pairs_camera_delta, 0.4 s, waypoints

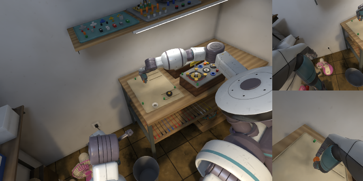R 73 -91 1363, 15 71 69, -45 -57 69, 6, tips 21 39 153, 24 76 155, 9 54 80. L -128 271 695, 16 71 69, 69 42 -59, 119, tips 21 14 152, 30 -130 154, 6 -130 154. Base. Camera 944, -16 -71 -69

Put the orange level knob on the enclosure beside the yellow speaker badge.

R: position x=+21 y=-59 z=-30 grip=-6 thumb thumb_x=+2 thumb_y=+7 thumb_z=-2 index index_x=+1 index_y=-7 index_z=-2 middle middle_x=+0 middle_y=+2 middle_z=-1 | L: position x=+0 y=+0 z=+0 | base forward=+0 left=+0 turn_left=+0.0
